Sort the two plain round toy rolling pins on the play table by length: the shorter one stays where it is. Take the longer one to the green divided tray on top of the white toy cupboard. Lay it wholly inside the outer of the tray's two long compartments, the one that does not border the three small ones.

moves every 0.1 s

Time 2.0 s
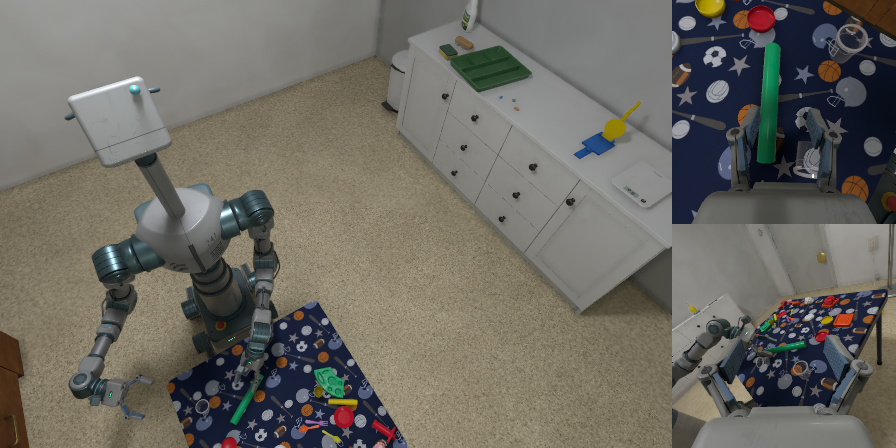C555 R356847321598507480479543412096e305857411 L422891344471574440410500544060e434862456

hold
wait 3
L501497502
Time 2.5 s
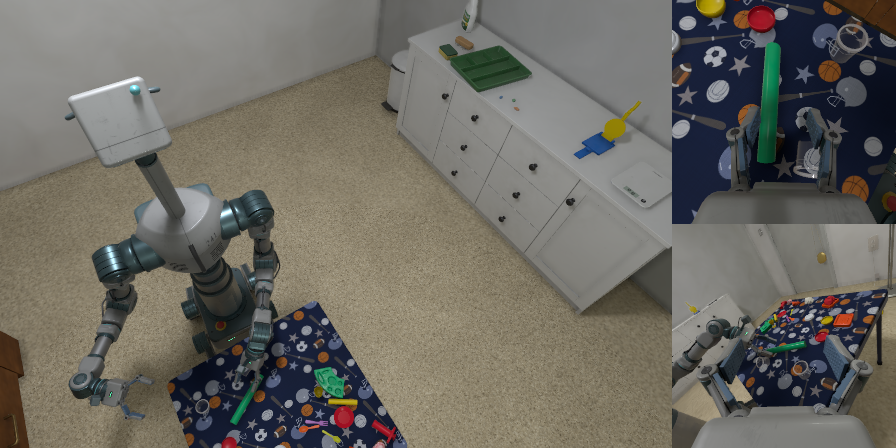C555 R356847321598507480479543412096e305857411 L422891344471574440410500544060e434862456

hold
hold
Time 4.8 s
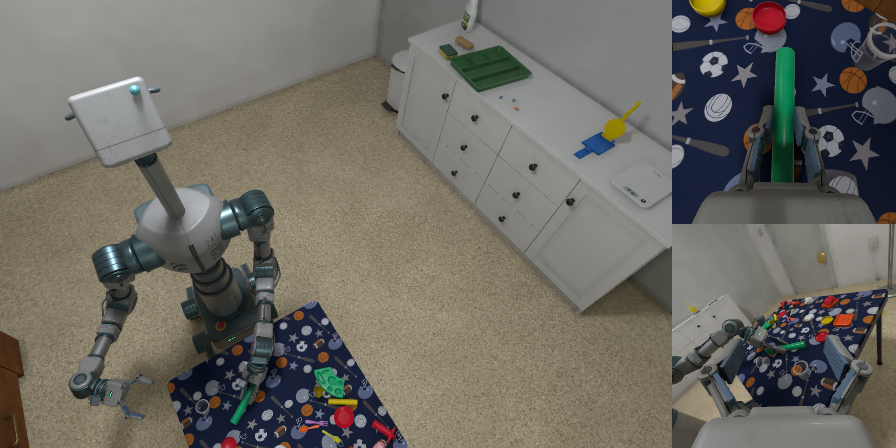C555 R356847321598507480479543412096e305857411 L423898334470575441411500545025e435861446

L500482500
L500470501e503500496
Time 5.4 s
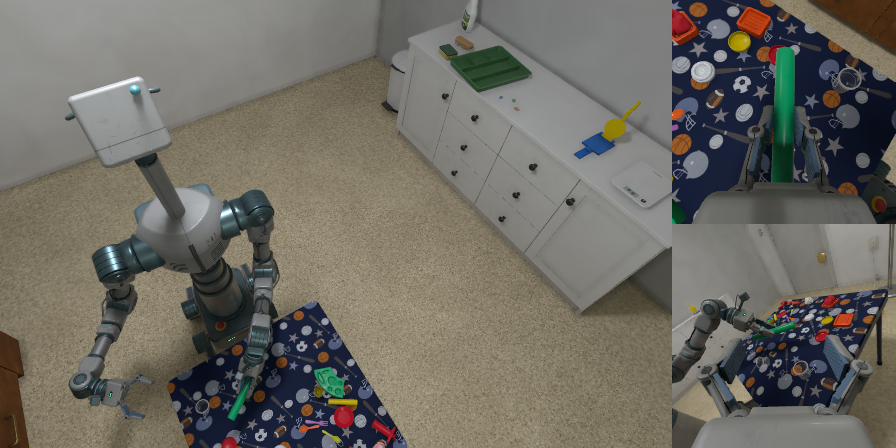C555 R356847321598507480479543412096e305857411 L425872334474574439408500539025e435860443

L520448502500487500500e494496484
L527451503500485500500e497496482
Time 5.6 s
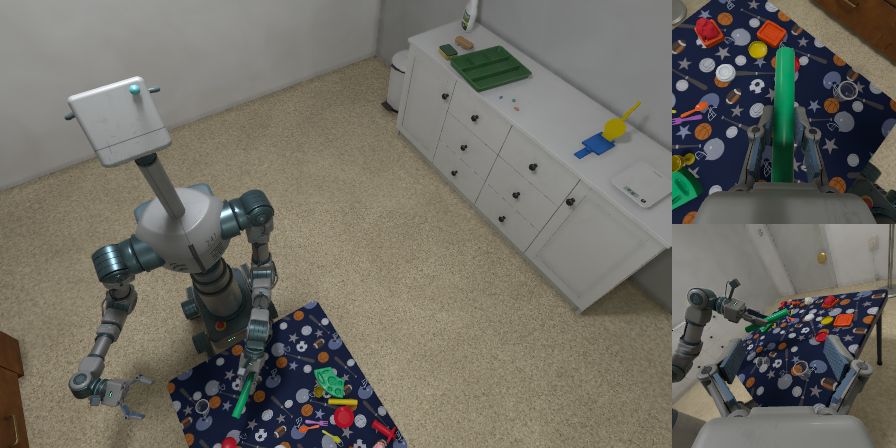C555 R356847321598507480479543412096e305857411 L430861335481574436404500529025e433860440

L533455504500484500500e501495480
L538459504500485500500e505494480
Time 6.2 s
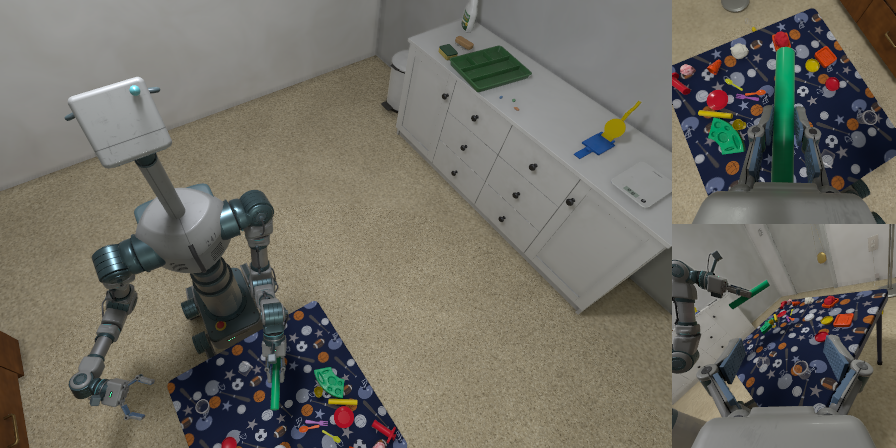C555 R356847321598507480479543412096e305857411 L458839338503575433400499494025e434855427

L551474506500484499500e518491479
L551474507500484500500e519489478
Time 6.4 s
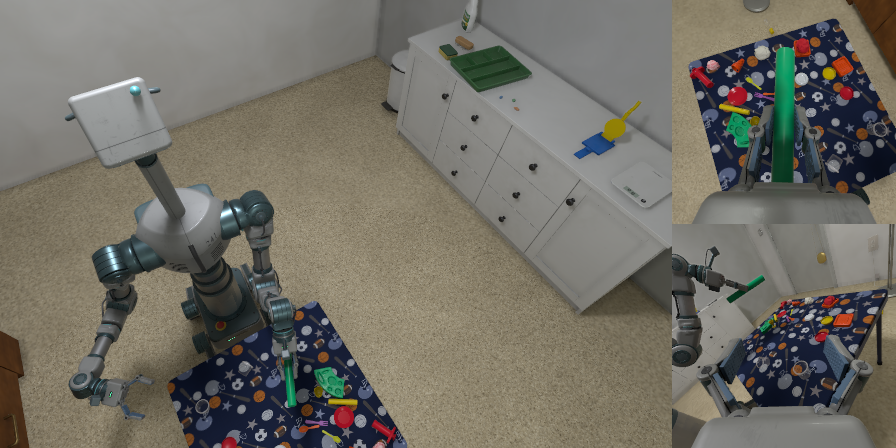C555 R356847321598507480479543412096e305857411 L469833339511575434402499483025e438854422

L551474507500485500500e510485474
L551474506500485499500e511484474
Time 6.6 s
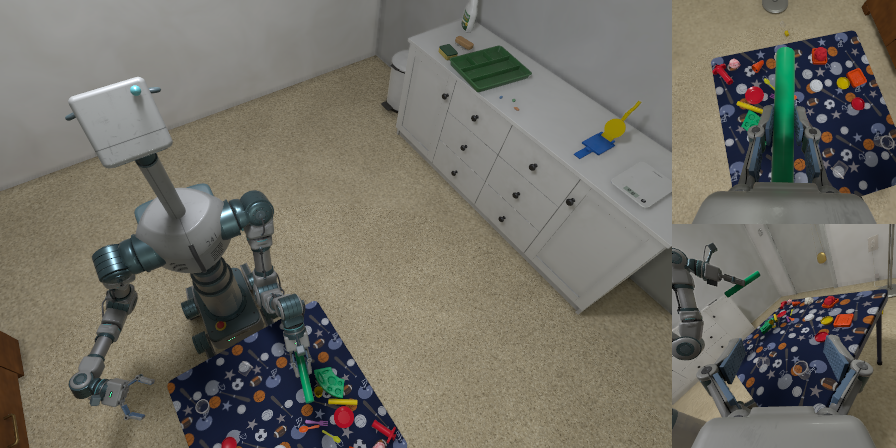C555 R356847321598507480479543412096e305857411 L480828340518575436404499472025e441850417

L550474506500484499500e518483476
L551474507500484500500e515481474
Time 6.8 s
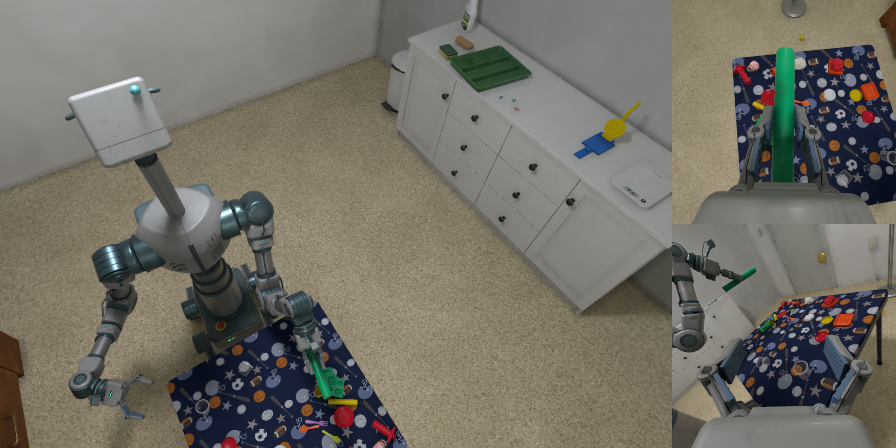C555 R356847321598507480479543412096e305857411 L491823341526575439408499461025e445847411

L551473508499484500500e514479474
L550474508500484499500e513476474
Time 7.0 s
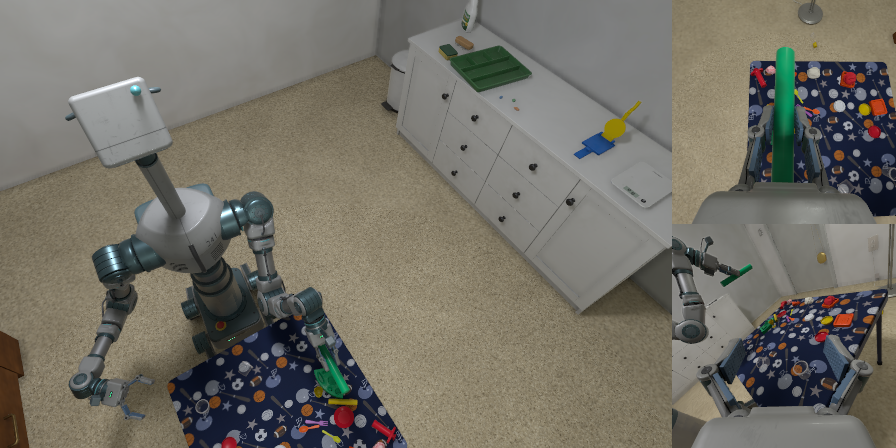C555 R356847321598507480479543412096e305857411 L502817343532575442413499450025e448842405

L551474508500484499500e511473473
L551474507500485499500e514472475
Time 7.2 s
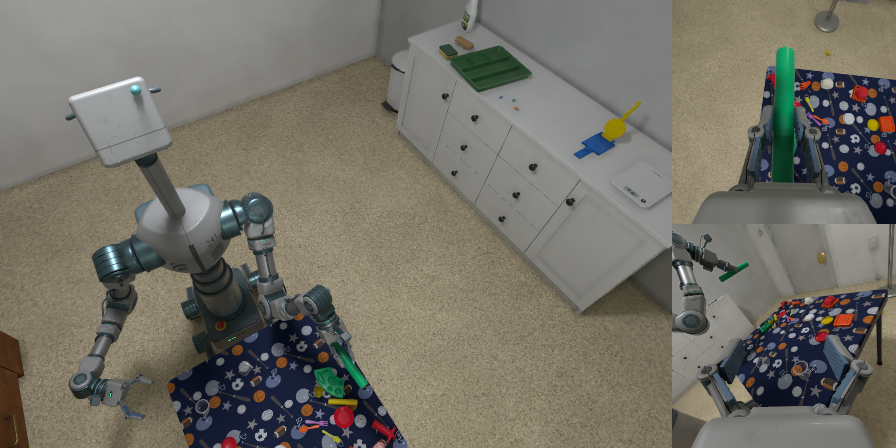C555 R356847321598507480479543412096e305857411 L511813344537575445418499443025e450836399

L550475507500485499500e517471478
L546476507500485499500e515471480
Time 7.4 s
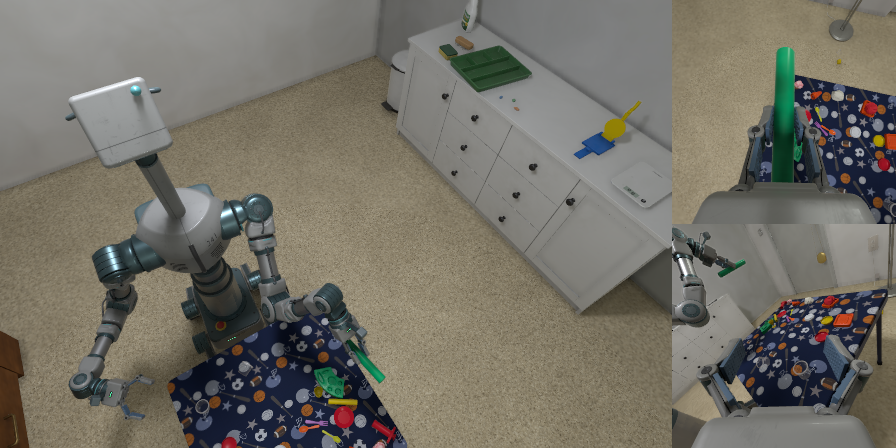C555 R356847321598507480479543412096e305857411 L524807345544575451427499432025e454829394

L541478507500487499500e510471481
L531483506500491499500e508478487
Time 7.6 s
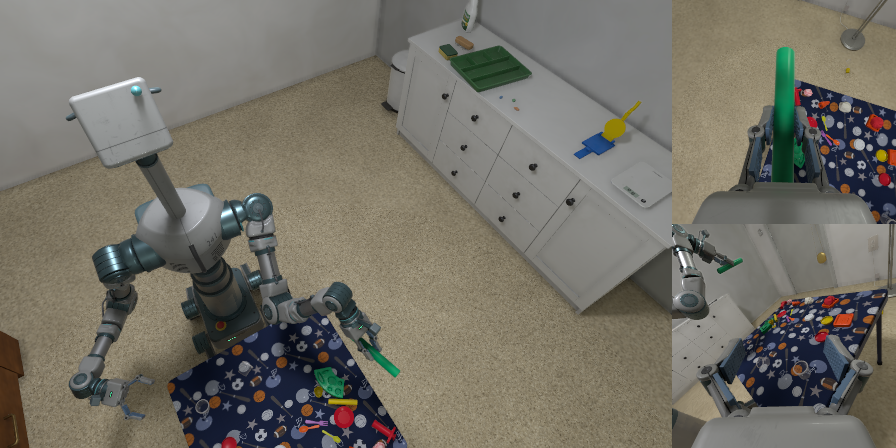C555 R356847321598507480479543412096e305857411 L532803346548575455433499426025e457823390

L520489504500495499500
L510494503
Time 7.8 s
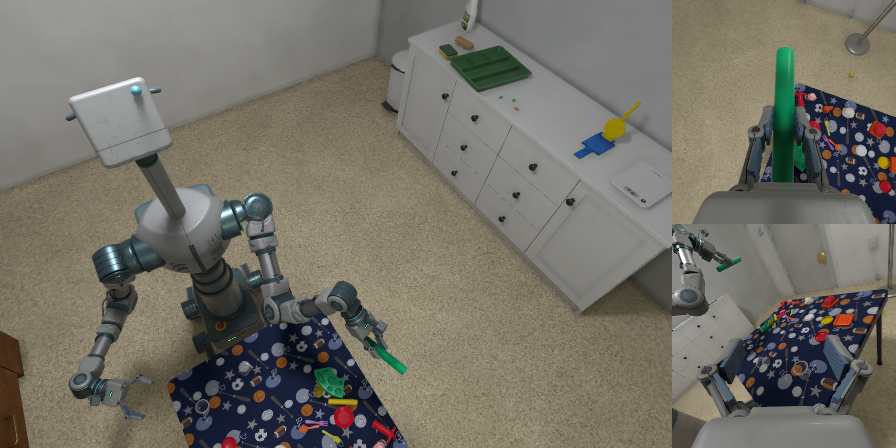C555 R356847321598507480479543412096e305857411 L536801347550575456435500424025e459820389

hold
hold
hold
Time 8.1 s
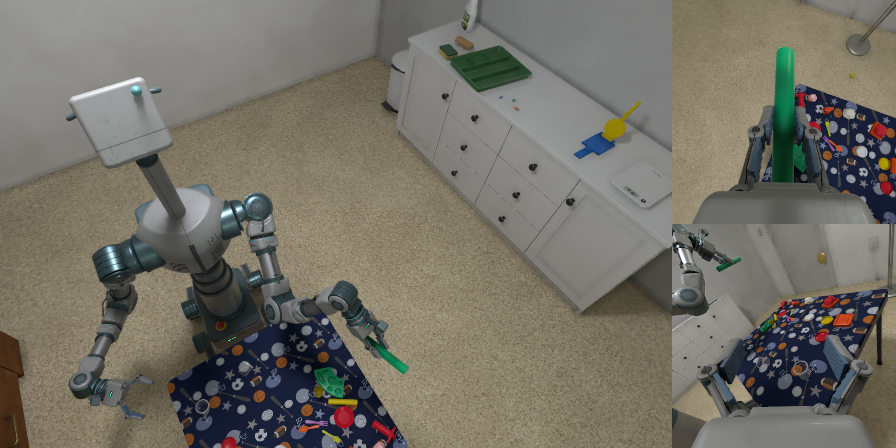C555 R356847321598507480479543412096e305857411 L536801347551574456435500424025e459820389

B496500500
L501499501 B485500500
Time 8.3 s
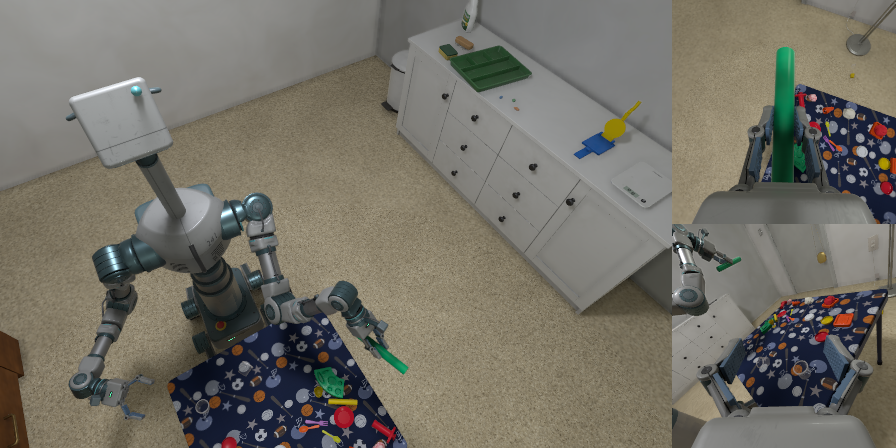C555 R356847321598508480479543412096e304857411 L536801347550575457435500424025e459820389

B469500500
B456500500
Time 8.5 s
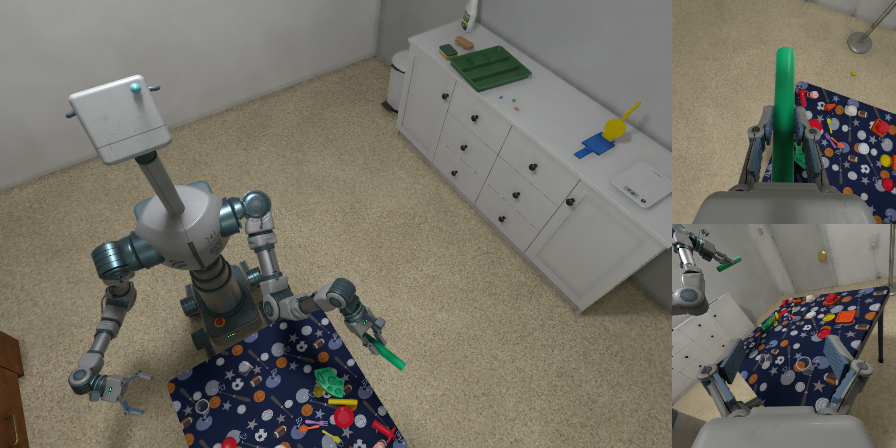C555 R353848326598508480479544412096e301857417 L533802352550575457435500424025e456819395

B449500500
R500498502 B448500501
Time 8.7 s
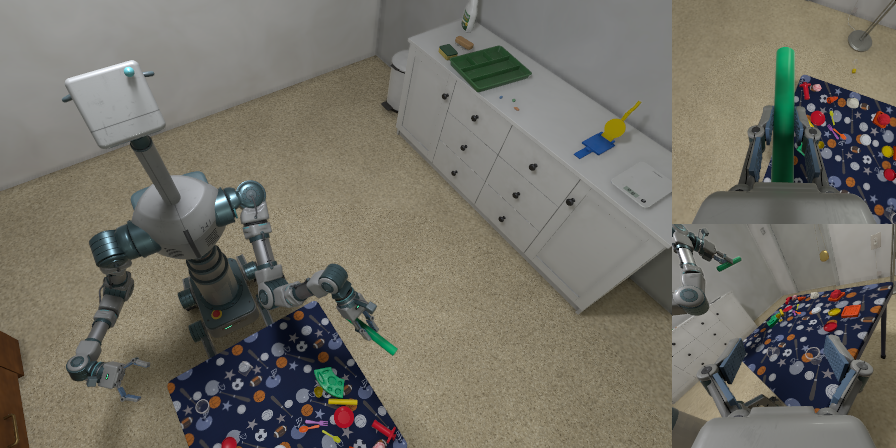C555 R349847334598507480479543412096e296857427 L529801360551574456435500424025e451819405

B452500501
B463500500
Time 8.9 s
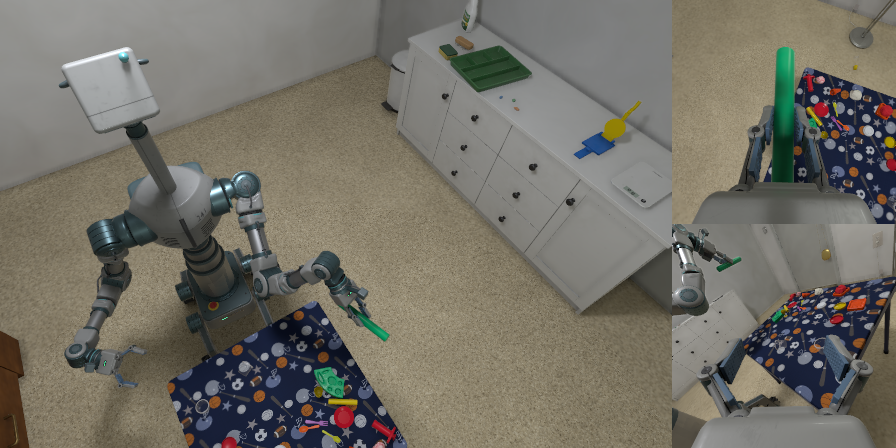C555 R343847347598507480479543412096e291857436 L523801373551574456435500424025e446820414

B478500500
B493501500
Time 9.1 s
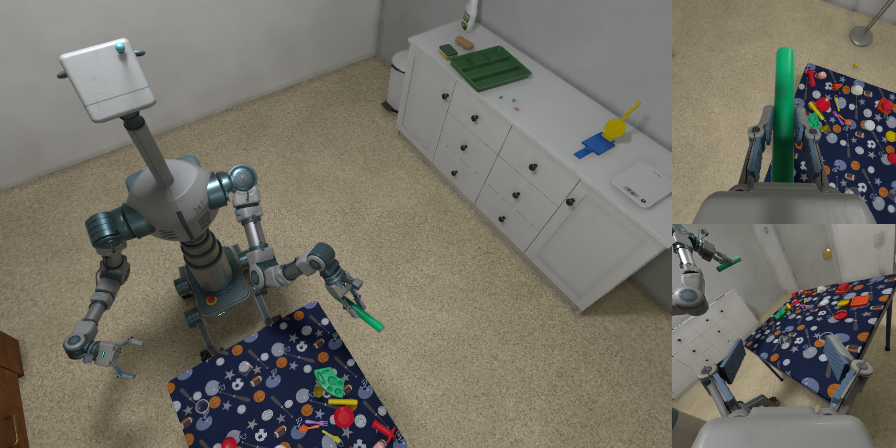C555 R340847352598507480479543412096e289857441 L520800378551574456435500424025e444820419

B500506501
B501514504
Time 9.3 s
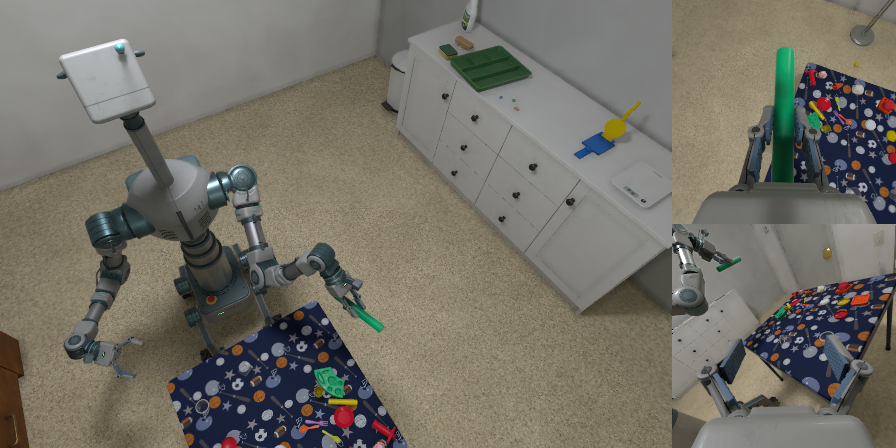C555 R341848351598507480479544412096e289857442 L521801377551575457435500424025e444820420

L502498504 B499523506
B498532508
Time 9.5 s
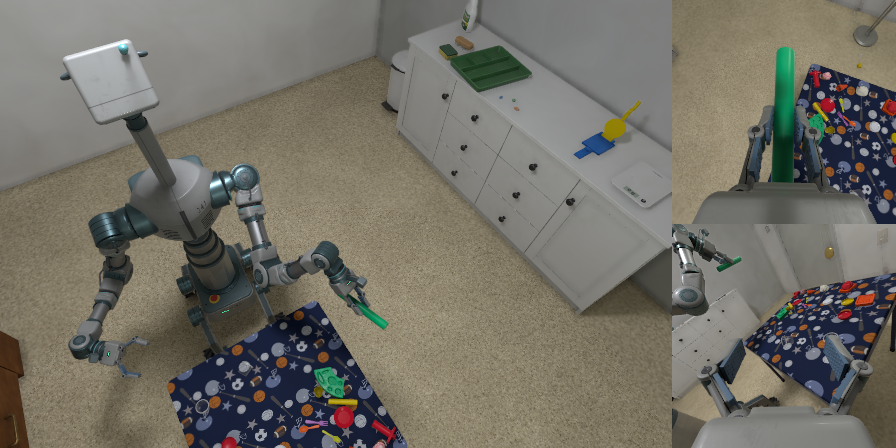C555 R346848353598507481480544412096e294857443 L525801381551574457436500423025e449820423

B498540510
B497546511
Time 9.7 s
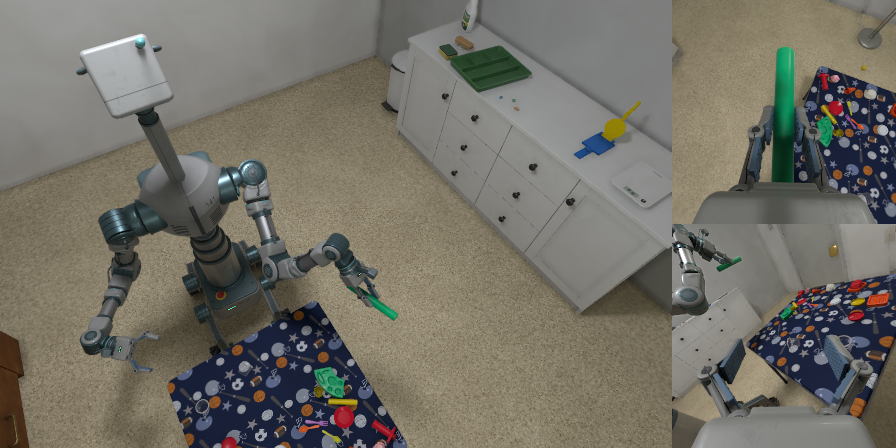C555 R355847358598507483481543412096e302857447 L535801389552574458437500422025e458820429

B497551513
B496556515
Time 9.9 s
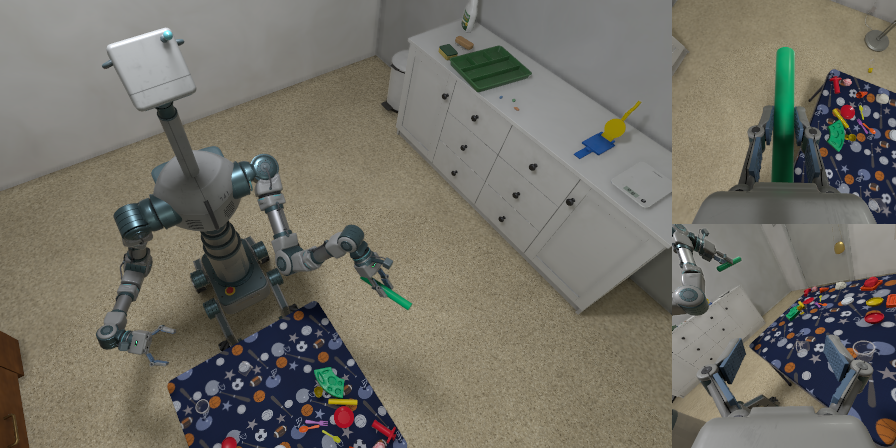C555 R368847364599507485483543411096e312857452 L547801398552575459439500421025e469820437

B496560516
B496563517
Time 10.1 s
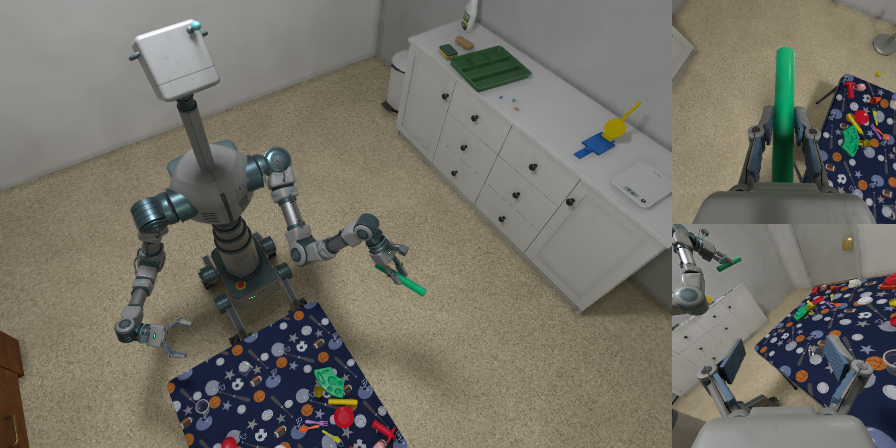C555 R382847371599507487485543411096e324857457 L560801410554574460440500420025e481820446

B496566517
B495568517
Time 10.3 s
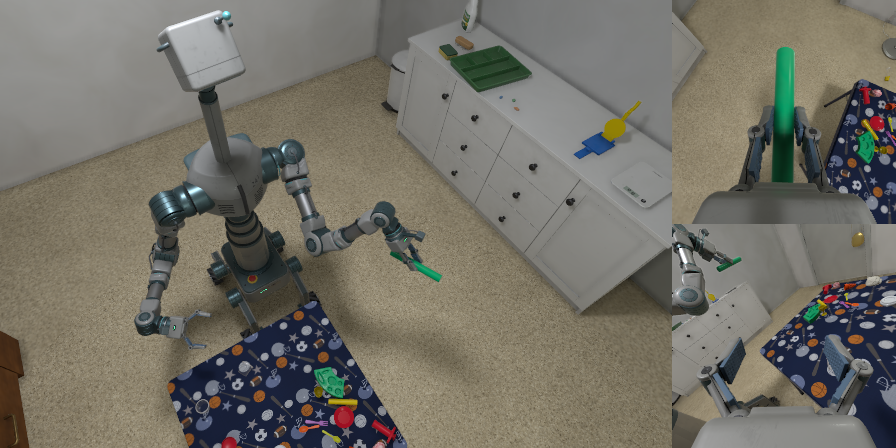C555 R397847379599507490488543411096e337857464 L574801422555575462443500418025e494820457

B495569518
B495568518
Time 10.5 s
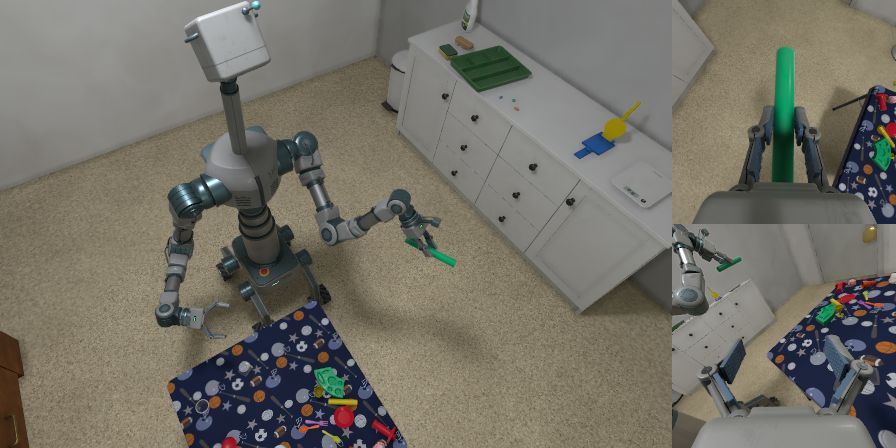C555 R413847388599507492490543410096e351857471 L589801436556575463445500417025e507820468

B496567517
B496564517
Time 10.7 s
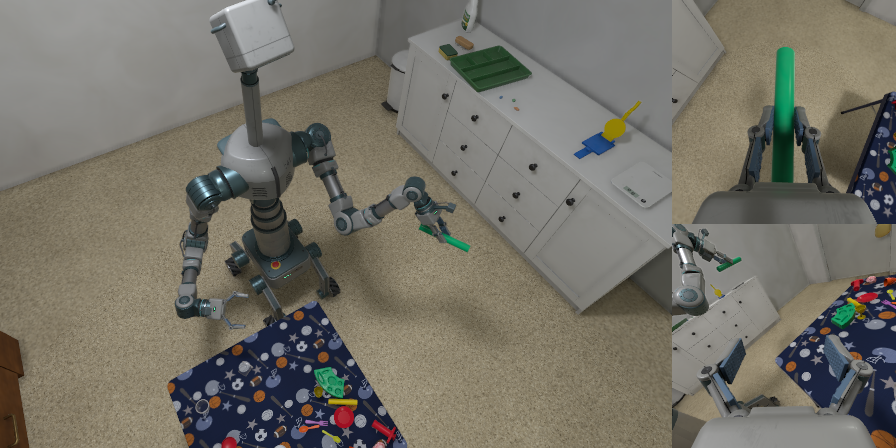C555 R429847397600507495492543410096e364857478 L603801450556575464447500415025e520820480

B496559516
B496554514
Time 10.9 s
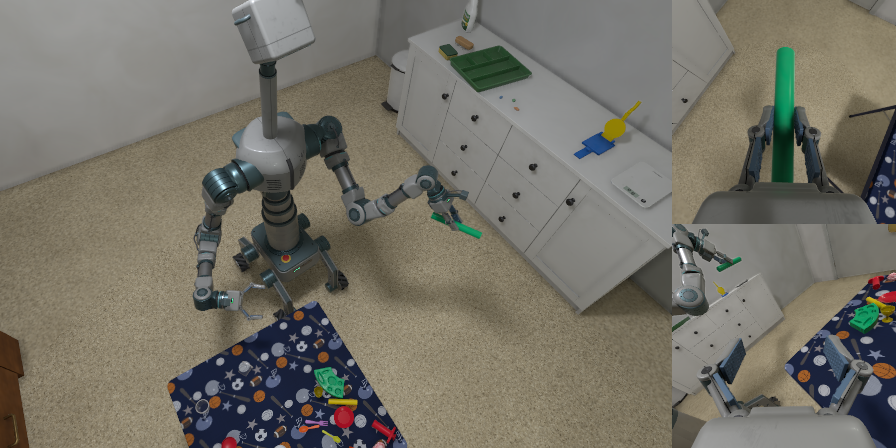C555 R442847406600508498495543410096e375857485 L615801463557575466449499414025e532819491

B497549513
B498544511
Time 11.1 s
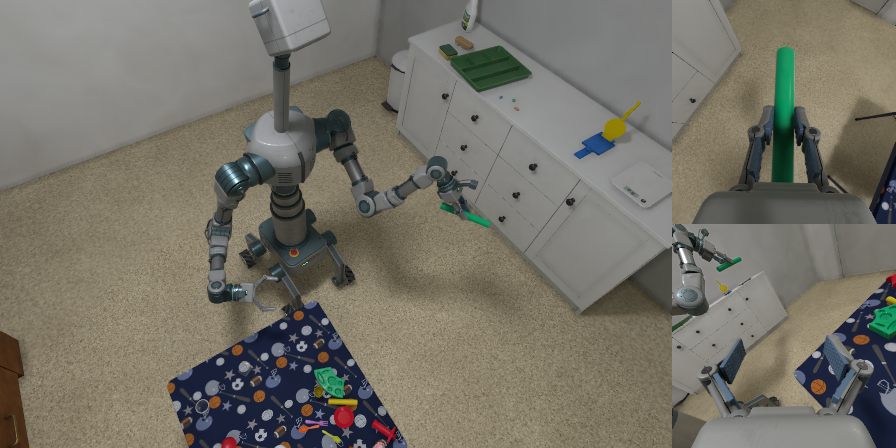C555 R453847414600508500496543410096e385857491 L625801474558575467451499413025e541819500

B498537509
B498529508
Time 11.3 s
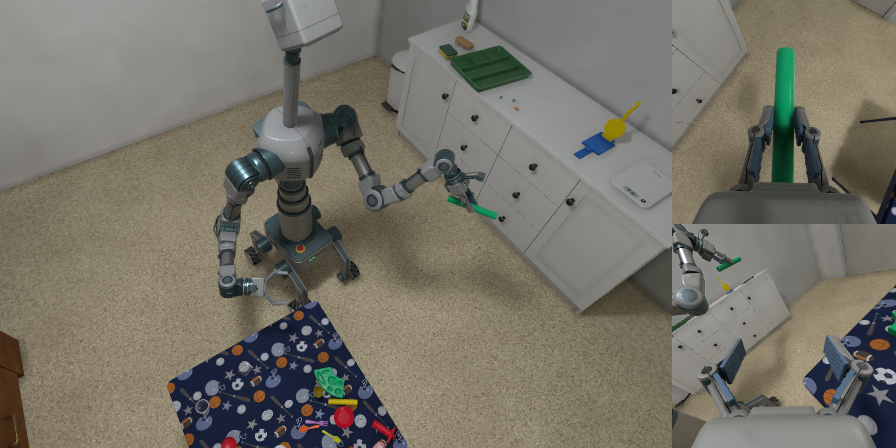C555 R462847419600508501498543410096e392857496 L632801483558575468452499412025e548819507

B499520506
B499512503
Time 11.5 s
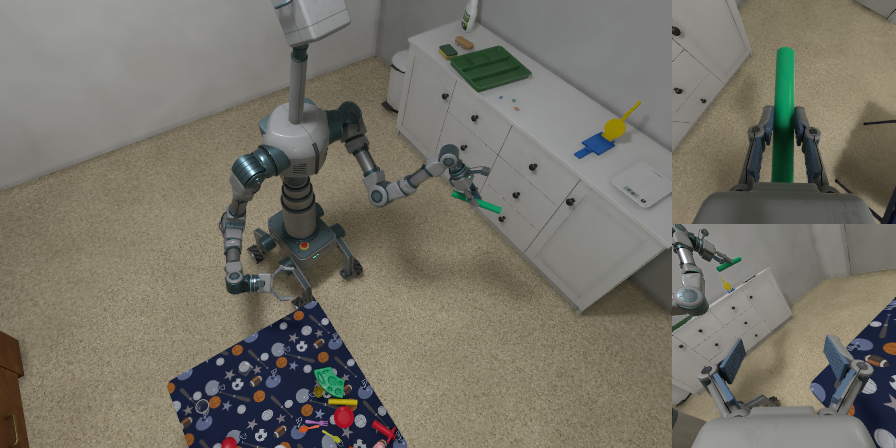C555 R467847423600508502498543410096e396857499 L637801488559575468453499412025e552819511

B500505502
B502505505
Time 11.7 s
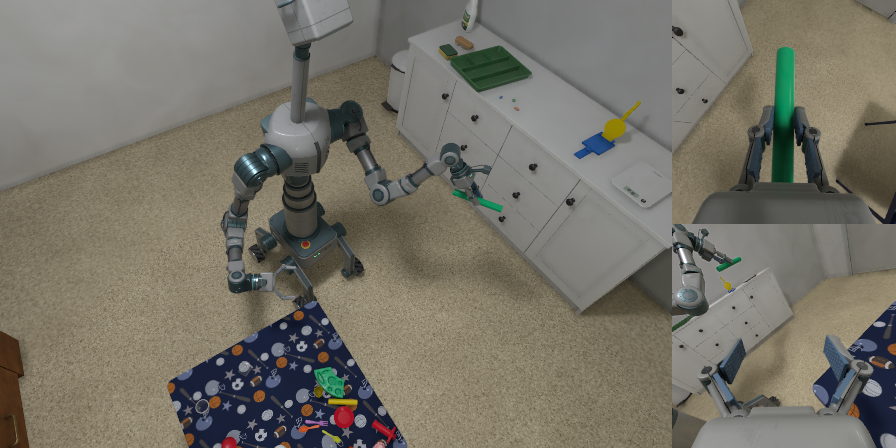C555 R468847424600508502499543410096e397857499 L638801489559575469453499412025e553819512

B506510512
B510519521
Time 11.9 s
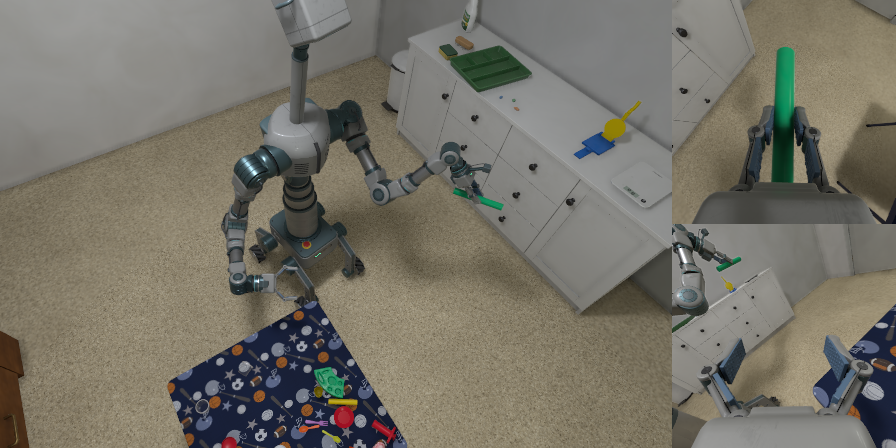C555 R469848423600507503500543410096e400857498 L638800490560574469454500411025e555819514

B513527529
B516534536
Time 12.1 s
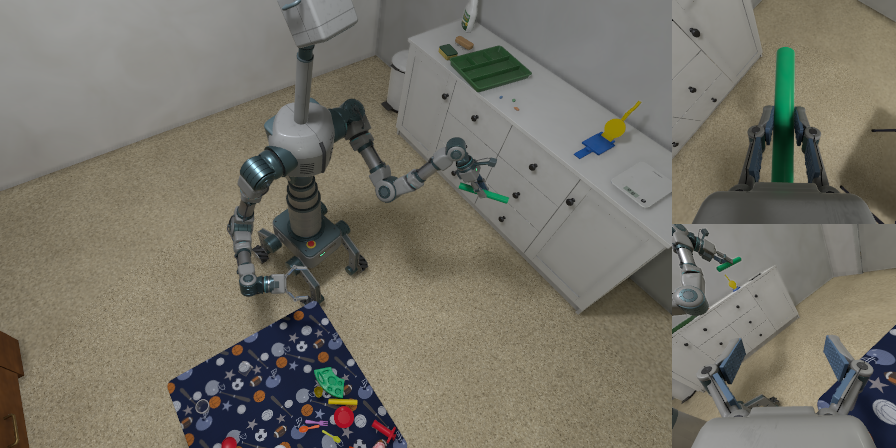C555 R482848425599507508505544410096e408857497 L647800500561574473459501409025e563820520

B520540543
B522545550
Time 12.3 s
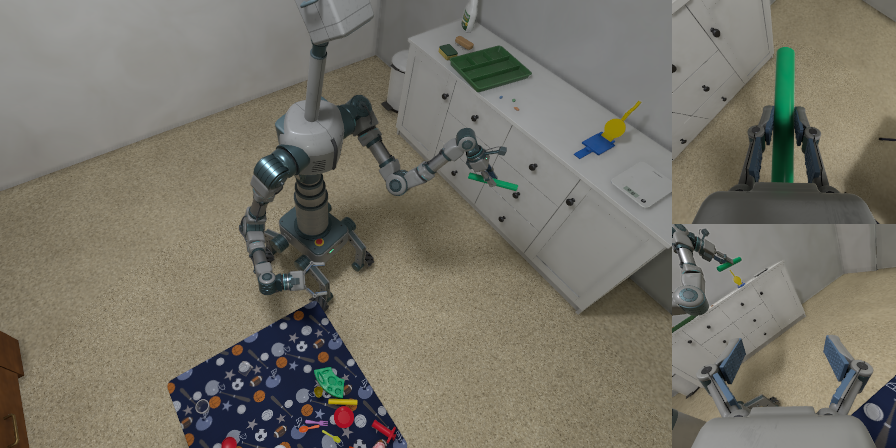C555 R501847430599507515510543410096e421857497 L661801516563574477465500406025e575820530

B524549556
B525553560
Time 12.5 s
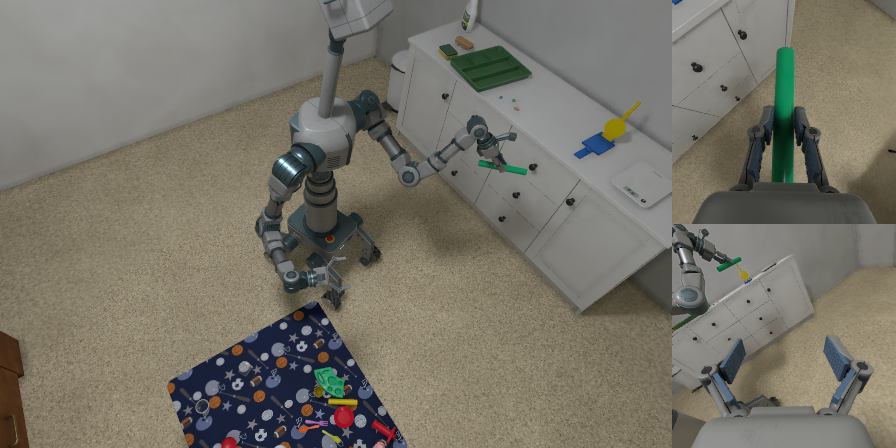C555 R517847435597507521516543411096e438857497 L671801531564575480471500404025e588820542

B527556564
B528559567
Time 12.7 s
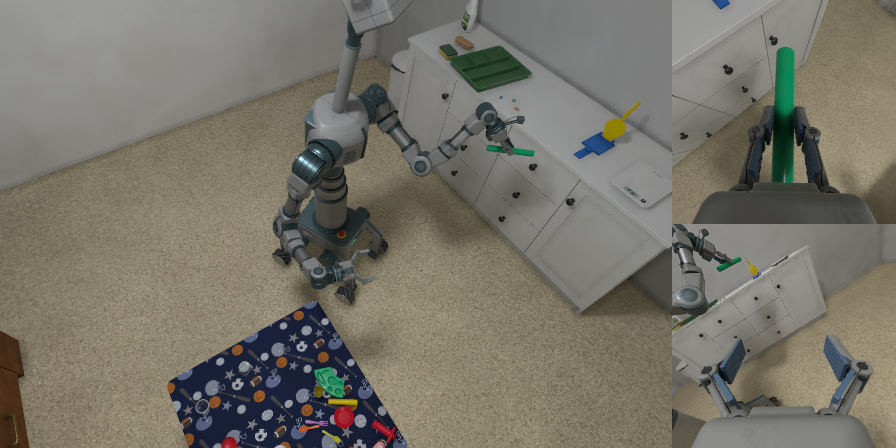C555 R547847446594507533527543414096e457857498 L689801561566574488483500401025e601820558

B529562569
B529563570
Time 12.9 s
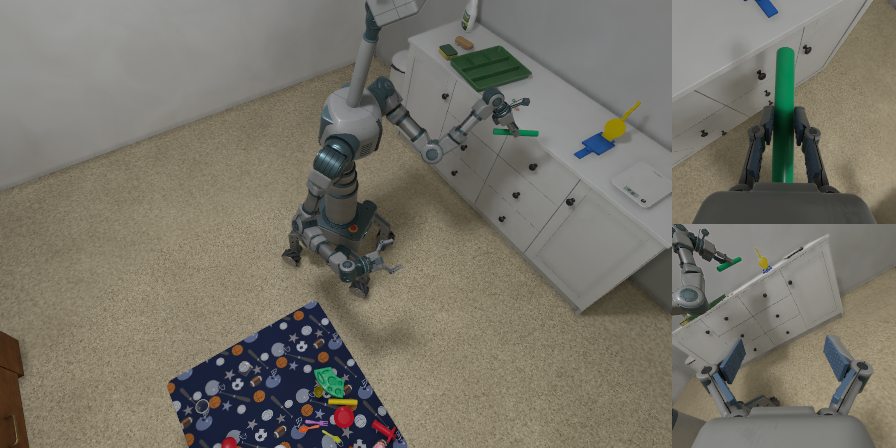C555 R572847460590507543536543417096e477857501 L701801588567575495493500400025e614820577

B528563570
B528562569
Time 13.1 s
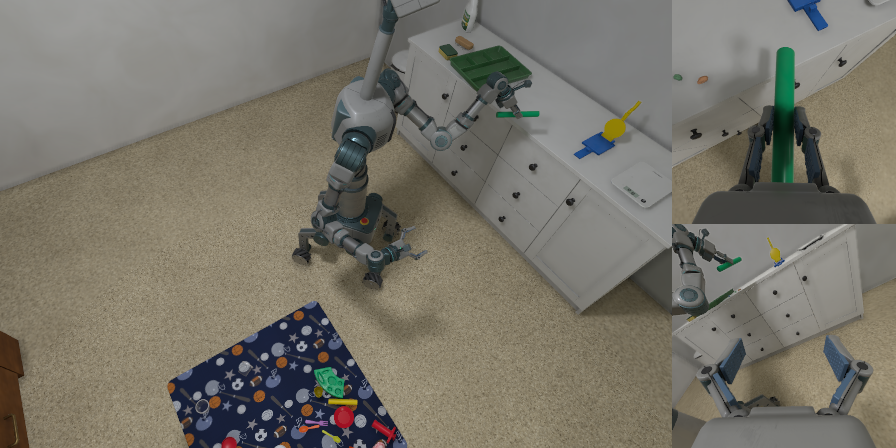C555 R596847477585507552545543422096e497857507 L710801619567575503504500400025e625820597

B528559567
B526556563
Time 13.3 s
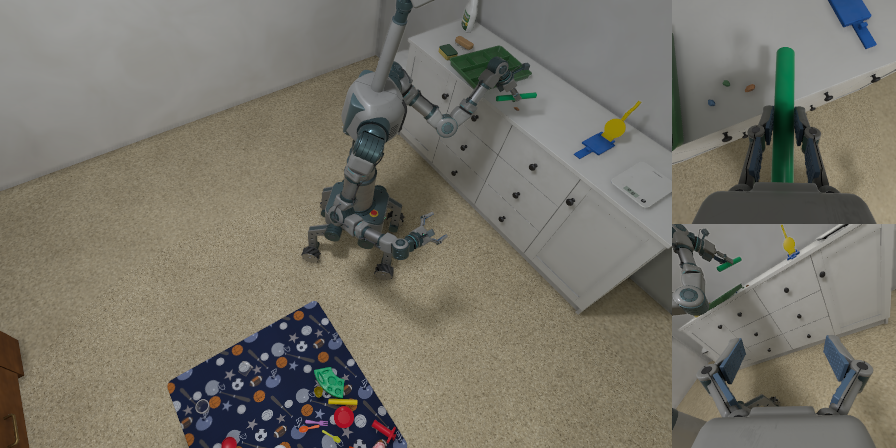C555 R618847495579508561553543427096e516857515 L716801648566575509515499401025e634819618

B524552558
B523548554
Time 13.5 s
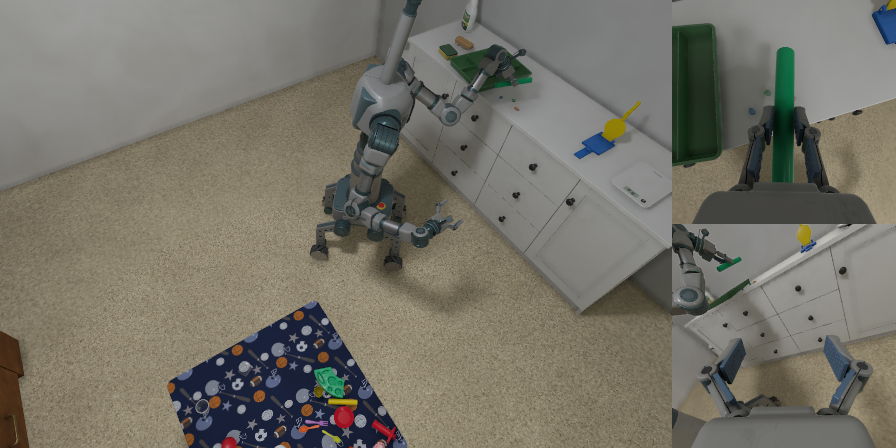C555 R634847513573508568559543432096e531857523 L718801674565575515524500403025e639819636

B521542548
B518536541
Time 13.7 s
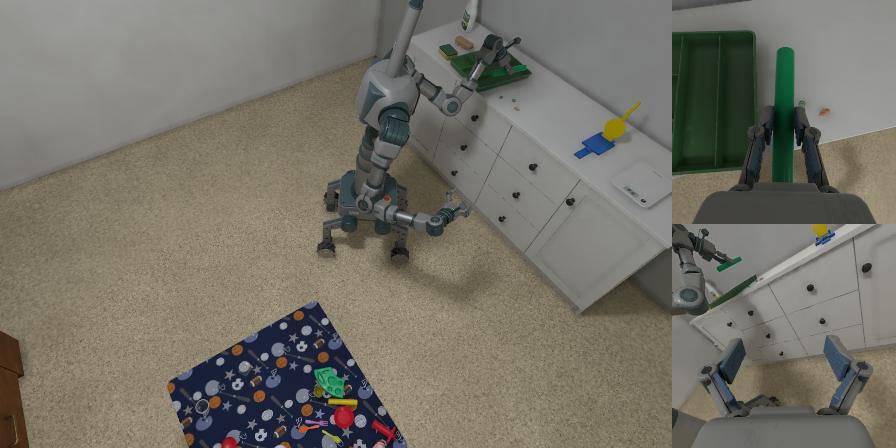C555 R647847529568508573564543436096e544857531 L719801697563575520531499405025e643819652

B515530534
B512524527
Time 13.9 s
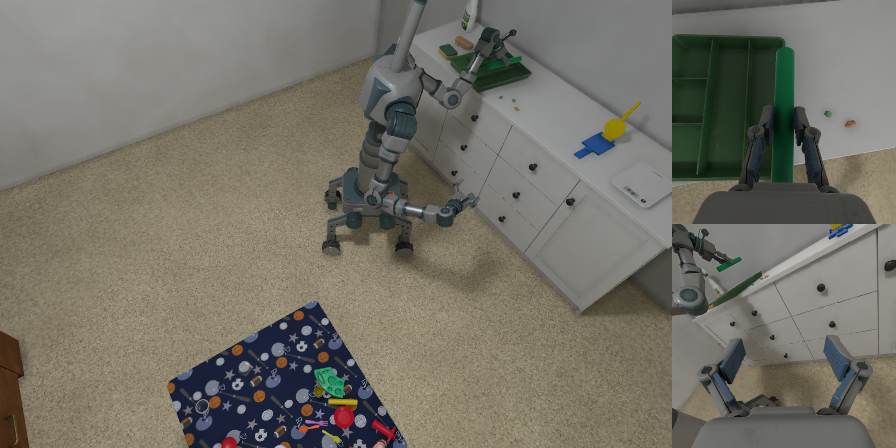C555 R656847541564508577567543440096e552857537 L718801712562575523536499407025e644819664

B508516519
B504509510
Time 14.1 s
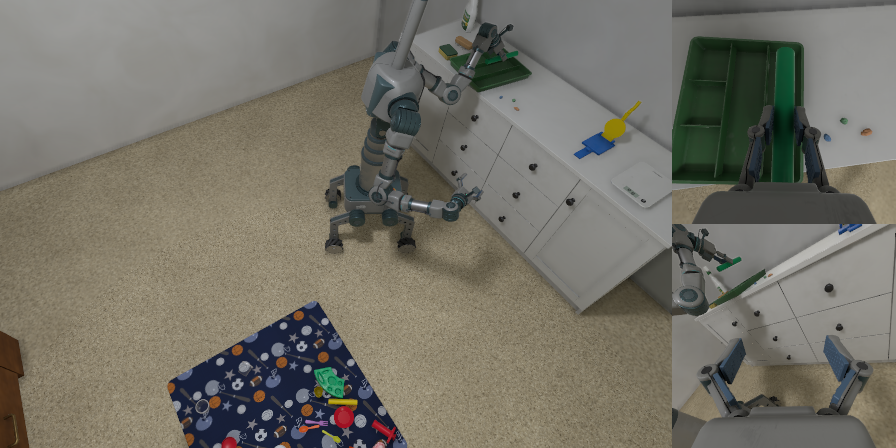C555 R660847548561508579569543442096e557857541 L717802721561575525539499408025e645819670

hold
hold
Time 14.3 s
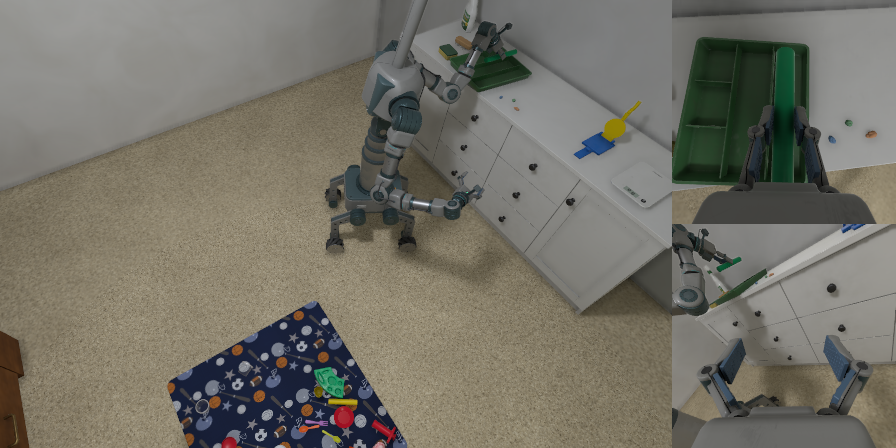C555 R661847550561508579570543442096e557857542 L716801723561575526540499408025e645819671

hold
hold
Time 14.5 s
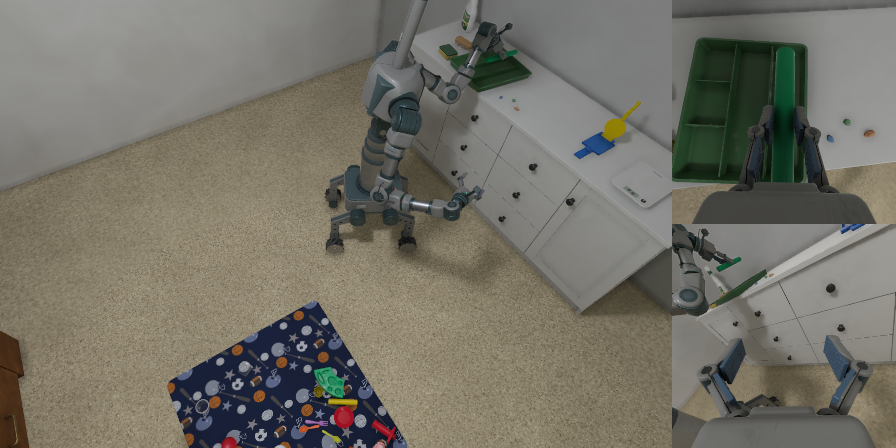C555 R661847549561507579570543443096e557857542 L716801722561574526540500408025e645819671

hold
hold
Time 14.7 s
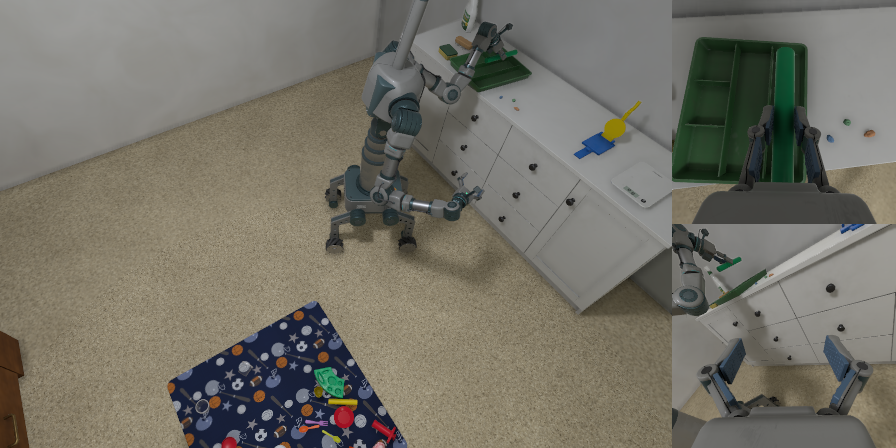C555 R661847549561507579570543443096e557857542 L716801722561575526540500408025e645820671

hold
hold
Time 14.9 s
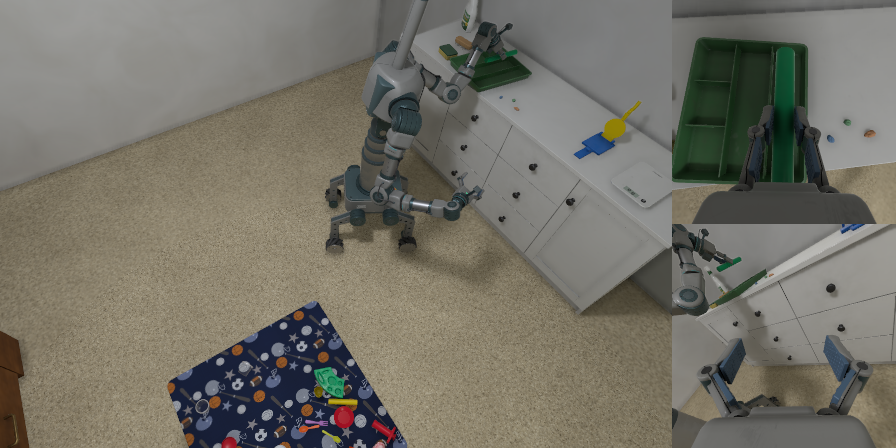C555 R661847549561507579570543443096e557857542 L716801722561575526540500408025e645820672

hold
L504502502
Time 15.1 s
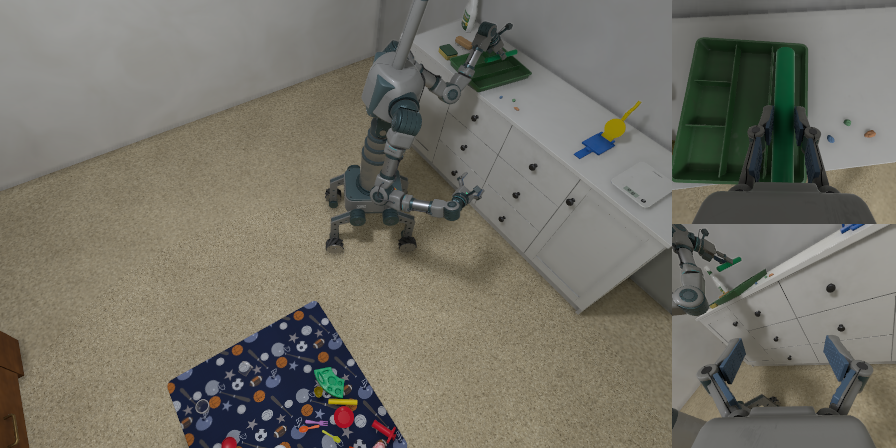C555 R661847549561507579569543443096e557857542 L716801722561574526540500408025e645819672

L510508503
L516516505
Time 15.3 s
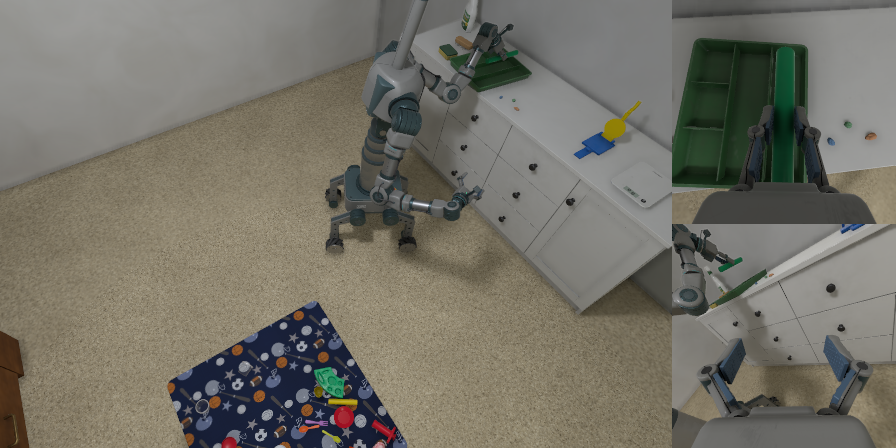C555 R661847549561507579570543443096e557857542 L718802722561575526540500408025e645820672

L520523506500501500500
L517529505
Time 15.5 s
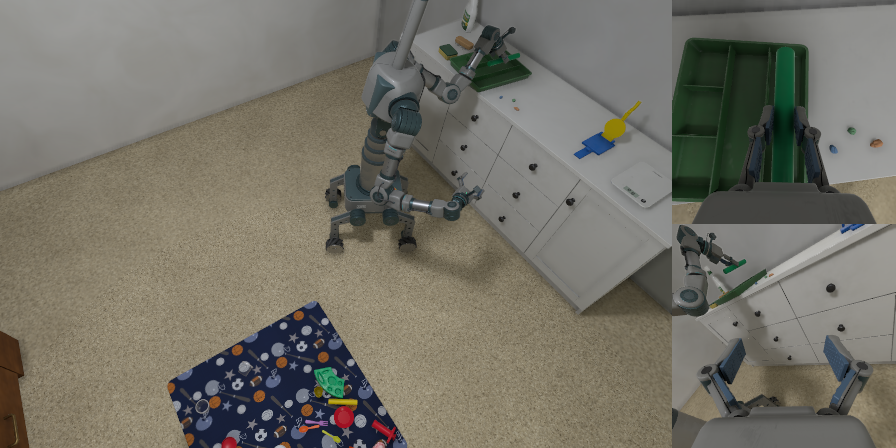C555 R661847549561507579569543443096e557857542 L723808724561575526539500408025e645820673

L511531503500501499500
L505525502
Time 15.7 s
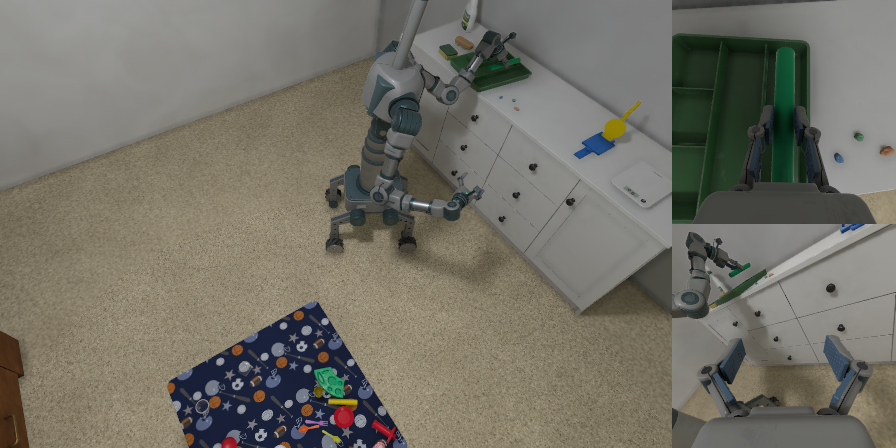C555 R661847549561507579569543443096e557857542 L726816724561575525538500408025e643823672

L501516501
L499508500
